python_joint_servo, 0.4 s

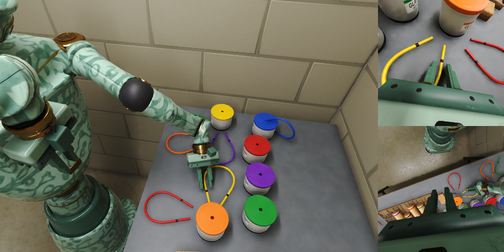R joints 133 38 -92 115 -89 111 -143, 344 -116 398, 0 9 -100, -10 99 9, 18. L joints 97 -22 141 80 99 79 -160, 569 156 16, 36 -58 -73, -85 -52 0, 23. Torso joints 366. Camera 677 -288 805, -25 64 -73, 93 37 0
right.servo_j([2.325, 0.658, -1.602, 2.006, -1.551, 1.939, -2.499])
right.gripper.move(0.018)
left.servo_j([1.695, -0.383, 2.457, 1.403, 1.722, 1.377, -2.794])
left.gripper.move(0.023)
torso.move(0.366)

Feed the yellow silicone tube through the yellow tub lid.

left.servo_j([1.694, -0.383, 2.457, 1.400, 1.722, 1.376, -2.792])
left.gripper.move(0.000)
